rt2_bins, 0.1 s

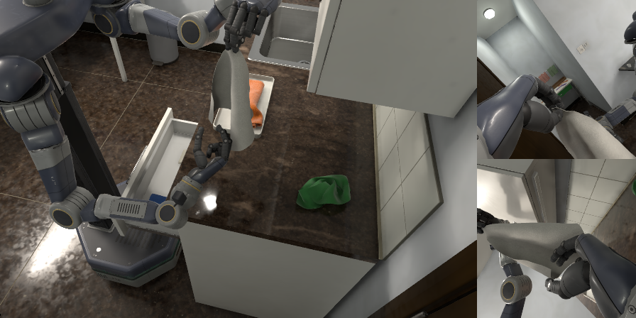R 473 -91 1124, -30 81 50, 94 35 0, 30, tips 15 24 125, 24 70 125, 6 70 126, -10 40 67, -21 39 59. L 520 -41 1354, -19 -55 -82, 27 77 -58, 0, tips 14 -44 122, 23 -54 124, 6 -54 124, -10 -43 56, -22 -42 51. Base. Camera 658 -655 1761, -11 61 -79, 97 23 3

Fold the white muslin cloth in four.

0 127 132 130 128 128 128 175 128 128 128 128 128 128 128 128 128 128 128 128 128 128 128 128 128 128 128 128 128 255 128 128 128 128 128 128 128 128 128 128 128 128 128 128 128 128 128 128
